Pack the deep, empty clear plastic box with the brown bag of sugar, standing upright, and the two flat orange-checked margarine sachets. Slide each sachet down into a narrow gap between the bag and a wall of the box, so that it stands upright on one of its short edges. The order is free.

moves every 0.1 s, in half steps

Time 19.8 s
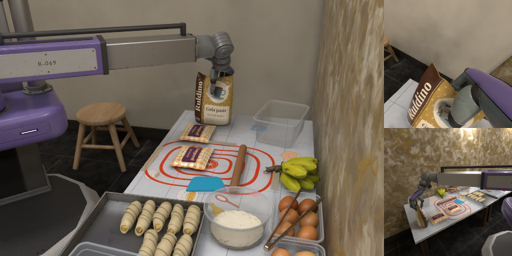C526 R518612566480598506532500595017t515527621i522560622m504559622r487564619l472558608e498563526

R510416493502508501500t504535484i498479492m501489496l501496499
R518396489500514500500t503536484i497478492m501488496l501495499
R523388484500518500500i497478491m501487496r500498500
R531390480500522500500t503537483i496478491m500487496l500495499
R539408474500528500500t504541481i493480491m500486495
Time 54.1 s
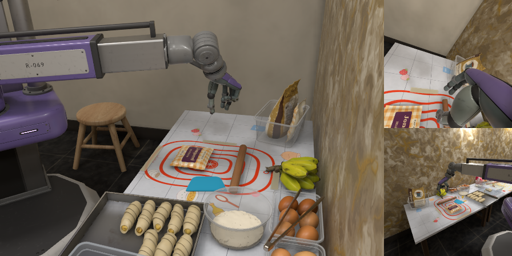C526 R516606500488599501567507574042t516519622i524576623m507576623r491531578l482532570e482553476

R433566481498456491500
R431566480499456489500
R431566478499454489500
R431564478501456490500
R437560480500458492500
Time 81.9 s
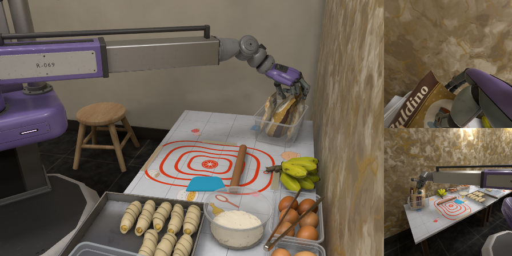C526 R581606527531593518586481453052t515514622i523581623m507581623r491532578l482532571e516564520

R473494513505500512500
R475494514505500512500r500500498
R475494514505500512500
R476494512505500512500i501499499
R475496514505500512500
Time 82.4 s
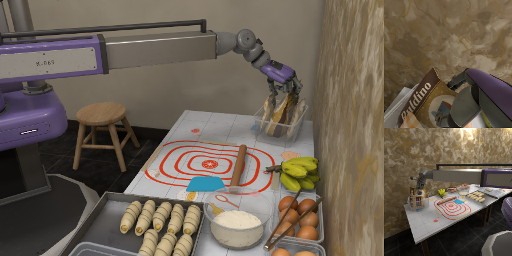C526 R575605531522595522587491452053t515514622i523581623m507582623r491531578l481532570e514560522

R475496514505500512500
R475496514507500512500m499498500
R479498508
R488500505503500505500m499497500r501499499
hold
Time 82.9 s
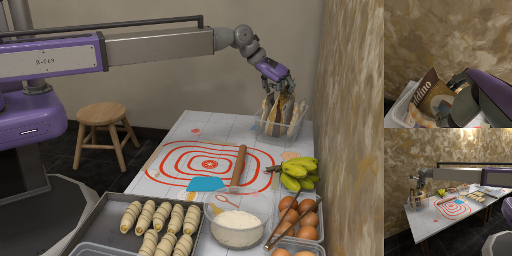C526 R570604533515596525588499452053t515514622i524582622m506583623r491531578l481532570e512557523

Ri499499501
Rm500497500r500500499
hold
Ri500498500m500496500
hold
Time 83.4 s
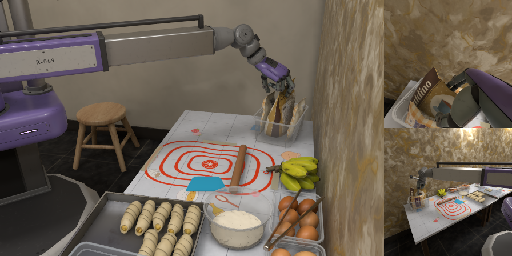C526 R570604533514596525588500452053t515514622i524582623m506582623r492531577l481532571e512557523

R502496499
R506490495m500497499r499500500
R508480494
R508470494
R507456496499500498500i500501500
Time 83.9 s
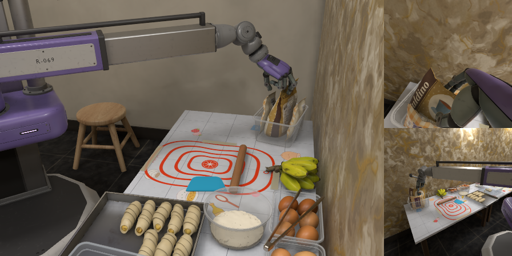C526 R571601533514596526588500452051t515514622i524580623m506580623r491531578l481532571e514554522

R506448495497500497500
R503442497495500494500m500501500
R502440499495500494500
R501456498m500502501
hold
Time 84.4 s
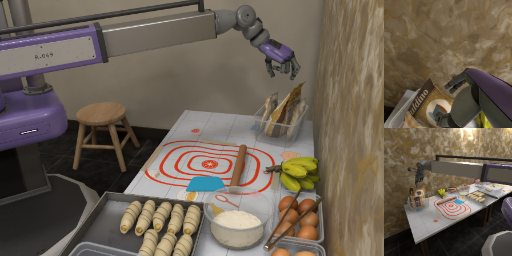C526 R572589532517596522588496452051t515514622i524581623m506580623r491531578l481532571e513544523

hold
hold
hold
hold
hold
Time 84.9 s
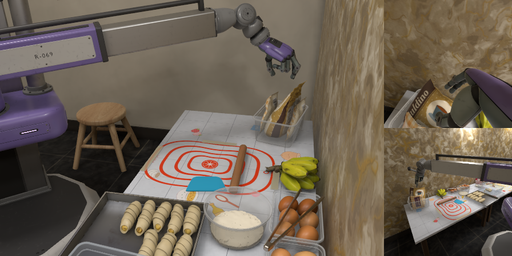C526 R572588532517596522588496452052t515514622i524581623m506581623r491531578l481532571e513544523

hold
R517504492493500494500t500501500i500499500m500499500
R536510483487502488500t501504499m500497499l501500500
R545518480485502485500t501508499i500497500m500495499r501499497l501500497
R539520482487500486500t500502500i500498500m500498500r501500500l501500500
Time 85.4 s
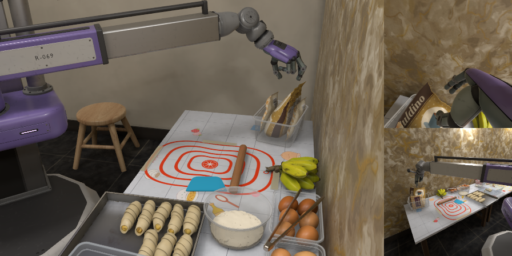C526 R578590529523596516587487452046t515518622i524580623m506578623r491531577l481532570e517548524

R523530486492500491500t500498500i500501500
R510538493t500502500i500498500m500498500r500500499l501500500
R503542497t500499500m500499500r499500501l500500501
R501544498t500501500i500498500m500498500r499500500
R501544496t500499500i500499500m500501500
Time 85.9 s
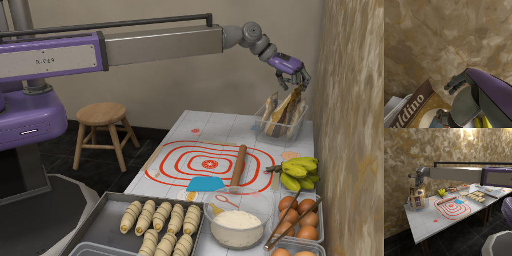C526 R582600527526596513586482452043t515519622i524578623m506576623r491531578l481532570e519557523

R501542498
R501528498l501501500
hold
hold
hold
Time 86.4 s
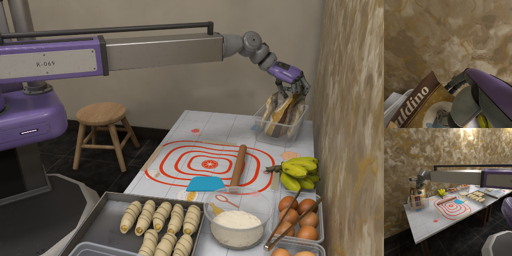C526 R582606527526596513586482452044t515518622i524577623m506577623r491531578l481532570e519562523

Rt500502500i500496500m500497500
Rt500504500i500494500m500495500
Rt500504500i500494500m500495500
Rt500504500i500494500m500495500
Rt500504500i500494500m500495500
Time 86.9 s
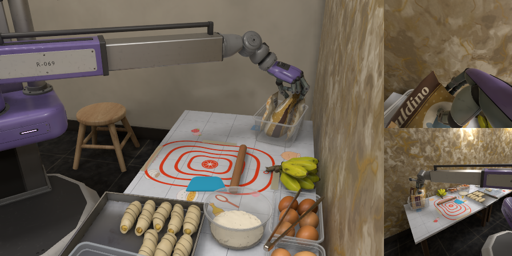C526 R582606527526596513586482452034t515522622i524571623m506572623r491531578l481532570e519562523

Ri500493500m500495500
Rt500504500i500493500m500495500
Rt500505500i500493499m500495500
Rt500505500i500494499m500495500
Rt500506500i500495499m500495500
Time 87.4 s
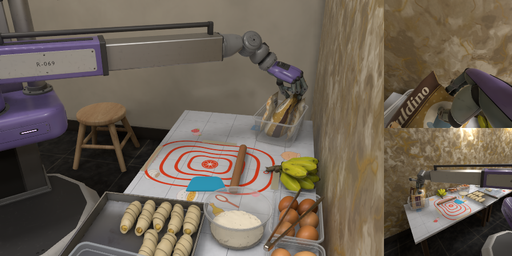C526 R582606527526596513586483452023t515525622i524562623m506564623r491531578l481532570e519562523

Rt500507499m500495500
Rt500508499i500495499m500495500
Rt500503499i499496499m500494500
Rm500494499
Ri499494499m500493499
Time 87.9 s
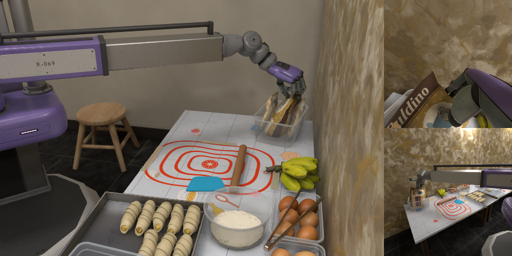C526 R582606527526596513586483452019t514525623i524559622m506559624r491531578l481532570e519562523

Rm500493499
Ri500495499m500493499
Ri500495499m500499499
Ri500495499
Ri499494498
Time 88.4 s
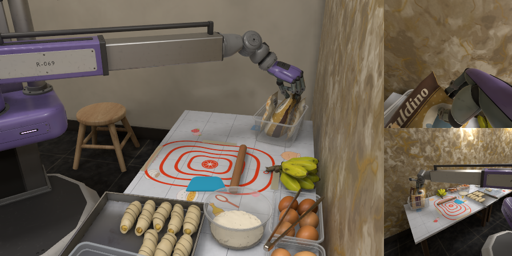C526 R582605527526596513586483452017t514524623i525556621m507557624r491531578l481532570e519562523

Ri499493498
Rt501508499i498496499m499497499
Rt503523493i497490496m499490495r500500497l501499498
Rt505536485i495484493m498482491r500499496l502499496
Rt506540480i494480491m498480489r500499496
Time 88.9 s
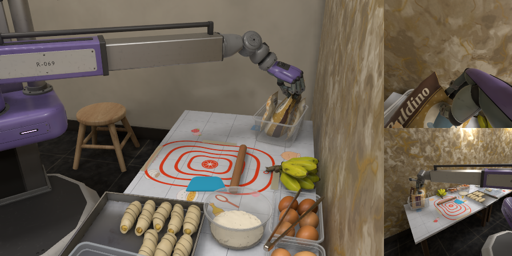C526 R582606527526596513586483452003t514534621i523551620m507552621r491531575l482531567e519562523

Rr500499496l502500496
Rt507533482i495483492m497484491r500499496l502500496
Rt507534482m497483491r500499496
Rt507535481i494484491m497482491r500499496l501499496
Rt507536480m498482490r500499496l500499496
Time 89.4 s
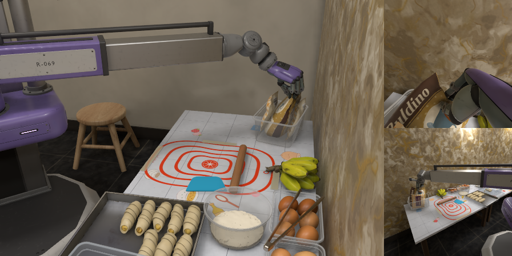C526 R582606527526596513586483452000t513535621i523548619m507550622r491529571l483531561e519562523

R498494501t507537480m497481490r500499496
R495488503m497481489r500499496l500500497
R493480504502500501500m497481489r500500496
R490474505t509537479i494486492m497479487r500500496
R490474505502500501500t510537479
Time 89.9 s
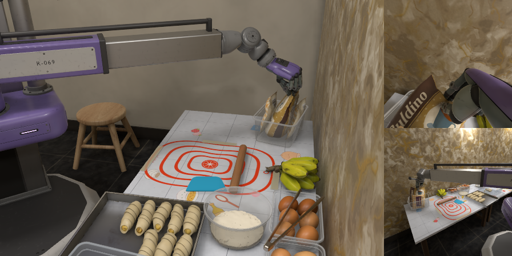C526 R581603528526596513586483452000t511535621i523546618m507549623r492528566l483530557e518560524

R488476505502500501500r500500497
R488480505503500503500m497480488
R486484504503500505500
R486488504503500505500r500501498
Rt509539478m497478486
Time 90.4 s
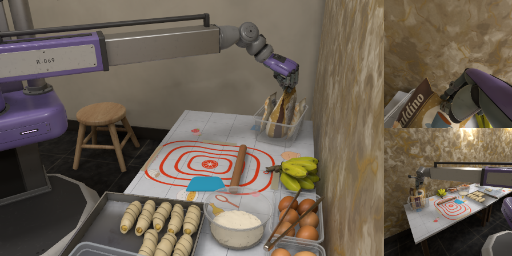C526 R578600530523596515587487452000t513535622i523546618m506548623r492529564l483531557e516556524

Rm497480487
hold
Rt507542476i495488493
Rt507542476
R498498499
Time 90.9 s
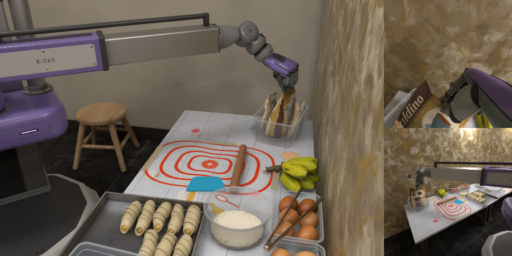C526 R578600530523596515587487452000t512532623i522544617m506547623r492529564l483530557e516556524

R498504499
R498510499i495487493
R498514499
R499516498501500502500
R498518499
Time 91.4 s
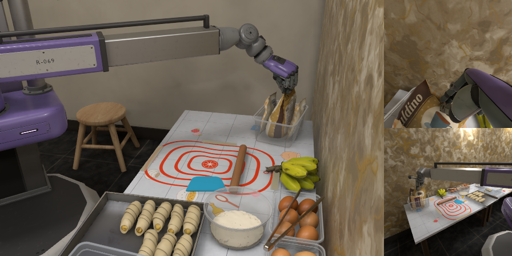C526 R578602530522596515587488452000t514532623i523545618m506547623r492529564l483530557e516558524

R496518499
R496514499t506544475m497483489
Rt505546474
hold
Rm498490494
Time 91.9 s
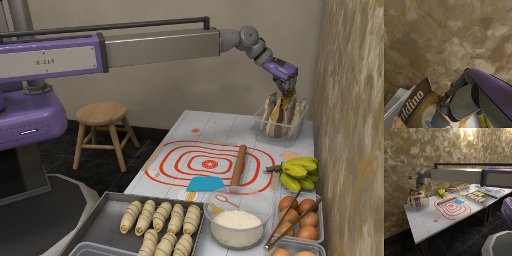C526 R577603530522596516587488452000t520529625i522544617m505537616r492529564l483530557e516559524

hold
R498506499500500500500
hold
hold
R496498501
R491490504501500502500
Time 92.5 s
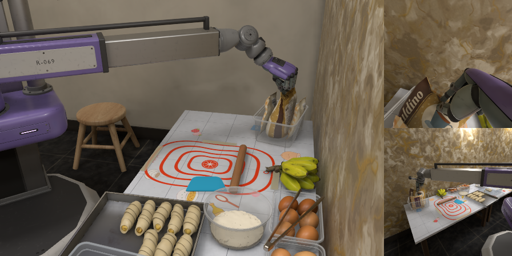C526 R577603530522596516587488452000t519529625i522544617m505537617r492529564l483530557e516559524

R484490506501500504500
R481496509501500504500
R478498510501500502500
R478500510503500503500
R476500510503500505500
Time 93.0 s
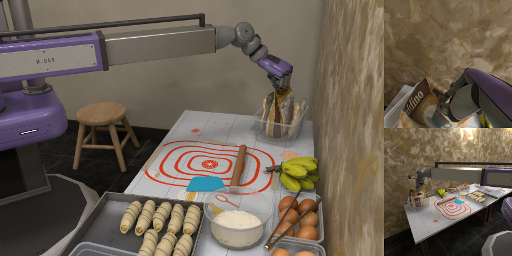C526 R573602532519597517587492452000t519529625i522543617m505537617r492529564l483530557e513556525

R478500510503500505500
R478498510
R481500509503500503500
R486500506
Rt500548473
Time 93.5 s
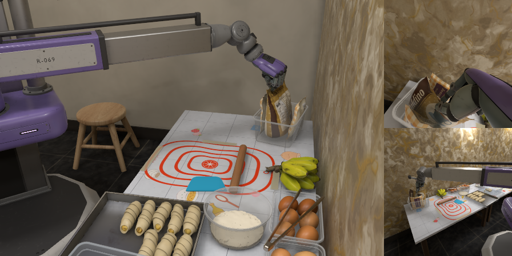C526 R568602535516597519588495452000t523529625i522543617m505538618r492529564l483530557e510556527

hold
Rm498491493
hold
R498498499
R501498498
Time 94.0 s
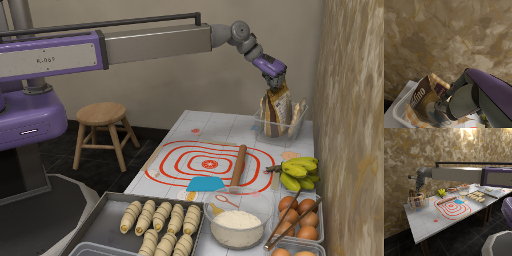C526 R568602535516597519588495452000t526531624i523546618m505538618r492529564l483530557e510556527

R508498494498500499500
R515498490
R518498489499500498500
R518498489
R516498488499502498500
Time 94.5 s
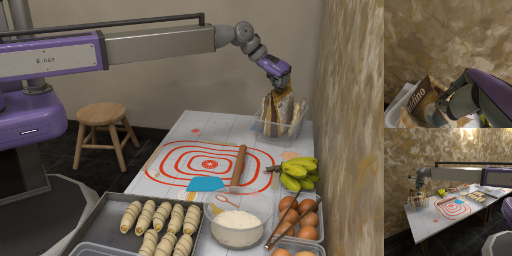C526 R572602533517597518588493452000t526533624i523547619m505538618r492529564l483530557e513556526

R518496489499502498500
R517496490
R515496492499500498500
Rt496543475
hold
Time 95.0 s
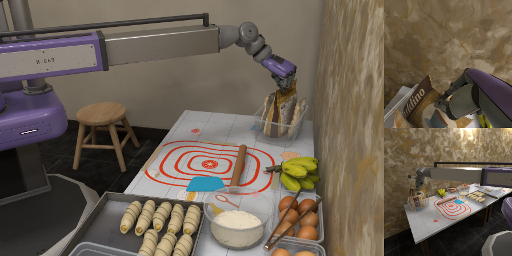C526 R576602531519597517587491452000t527533624i523547619m505538618r492529564l483530557e516556525

R499498498
Rm499492494
hold
Rt494542476m499493494
Rt492531484i498494497m500504500r500500502l501500502
Rt490507495i501512503m501518505r500501507l500500506
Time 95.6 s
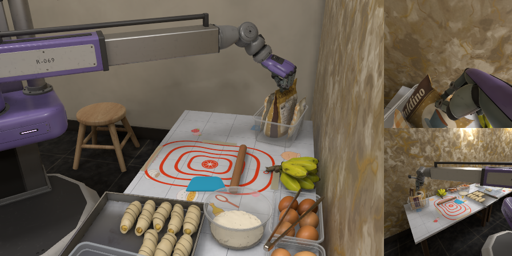C526 R576602531519597517587491452000t525534623i524549619m505538617r492529565l483530557e516556524

Rt490488498i500520503m501534506r500500509l500501511
Rt491483499i500523503m502529504r499502510l500501508
Rt494480501i499519501m502529501
Rt498491500i499509500m501512500r499502504l500501502
Rt500498500m500503500l500501502
